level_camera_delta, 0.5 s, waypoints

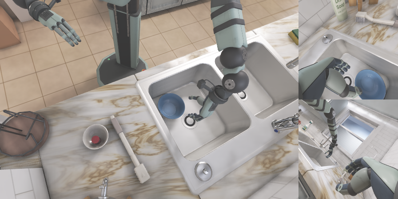R -225 447 412, 57 77 -30, 53 -62 -58, 45, tips 13 11 105, 17 68 105, 4 68 106, -10 68 102. L 226 559 211, -38 83 42, -10 -49 87, 57, tips 12 -5 104, 17 -74 105, 3 -75 105, -11 -75 102. Camera 1528, 9 92 39, 100 -10 0

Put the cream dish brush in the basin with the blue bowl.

R500500500500500500501t500500500i500500500m500500500r500500500 L450477473477536495501t500500500i500500500m500500500r500500500
